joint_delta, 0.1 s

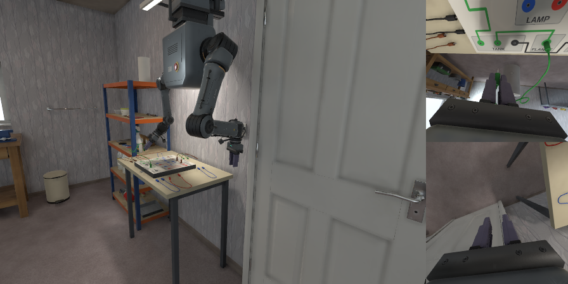R joints -27 9 -20 116 -25 -88 49, 218 -118 989, -4 3 -100, 4 100 3, 25. L joints 6 78 -87 78 -49 -4 -95, -93 617 961, -65 7 -76, -10 -99 0, 11. Torso joints 715. Base. Camera -493 -1053 1355, 51 84 -20, 85 -52 2

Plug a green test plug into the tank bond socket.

R499500500500500500500500 L512409487381467481443489
